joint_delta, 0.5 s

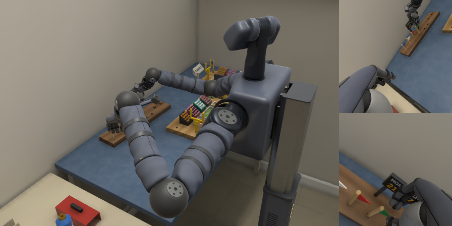R joints 55 16 -43 78 21 -84 41, 684 -129 133, 0 0 -100, 99 -10 0, 18, tips 15 31 124, 24 63 125, 6 63 125, -10 40 66, -21 39 60. L joints 113 95 -86 130 101 -75 8, 380 330 322, 0 0 -100, -87 50 0, 96, tips 15 9 124, 21 -103 125, 4 -103 125, -12 -104 122, -27 -99 105. Torso joints 751. Base. Camera -245 1009 976, 46 -71 -53, -85 -52 -3

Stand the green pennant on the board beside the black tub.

R476501496492488533506499t500500500i500500500m500500499r500500500l501500500 Lt500500500i500500500m500500500r500500500l500497498
